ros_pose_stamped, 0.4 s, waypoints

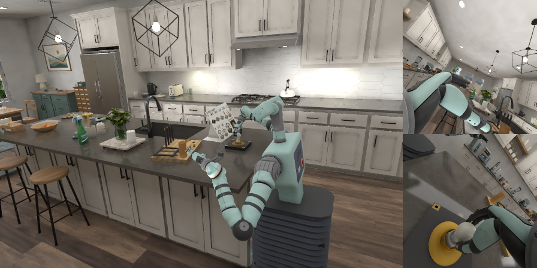R 497 -527 105, 0 1 -100, 36 93 1, 43, tips 13 13 105, 20 69 105, 5 69 105. L 441 246 261, 53 -84 -6, -78 -47 -42, 81, tips 13 10 103, 18 -89 104, 3 -89 105. Base. Camera -223 1365 786, 47 -83 -31, -88 -47 -6
right_pose: {position: {x: 0.4975, y: -0.5273, z: 0.1045}, orientation: {x: 0.183, y: 0.983, z: 0.005, w: 0.002}}
right_gripper: {position: 0.0433}
right_thumb: {thumb_x: 0.0130, thumb_y: 0.0132, thumb_z: 0.1048}
right_index: {index_x: 0.0200, index_y: 0.0694, index_z: 0.1052}
right_middle: {middle_x: 0.0054, middle_y: 0.0689, middle_z: 0.1051}
left_pose: {position: {x: 0.4414, y: 0.2457, z: 0.2611}, orientation: {x: 0.548, y: -0.479, z: 0.658, w: 0.195}}
left_gripper: {position: 0.0806}
left_thumb: {thumb_x: 0.0127, thumb_y: 0.0103, thumb_z: 0.1033}
left_index: {index_x: 0.0178, index_y: -0.0890, index_z: 0.1043}
left_middle: {middle_x: 0.0034, middle_y: -0.0895, middle_z: 0.1053}
base: {forward: 0.0000, left: 0.0000, turn_left: 0.000}

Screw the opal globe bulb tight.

right_pose: {position: {x: 0.4967, y: -0.5278, z: 0.1045}, orientation: {x: 0.442, y: 0.897, z: 0.002, w: 0.001}}
right_gripper: {position: 0.0238}
right_thumb: {thumb_x: 0.0138, thumb_y: 0.0287, thumb_z: 0.1017}
right_index: {index_x: 0.0190, index_y: 0.0598, index_z: 0.1042}
right_middle: {middle_x: 0.0054, middle_y: 0.0594, middle_z: 0.1031}
left_pose: {position: {x: 0.4409, y: 0.2453, z: 0.2613}, orientation: {x: 0.548, y: -0.479, z: 0.658, w: 0.195}}
base: {forward: 0.0000, left: -0.0001, turn_left: 0.000}
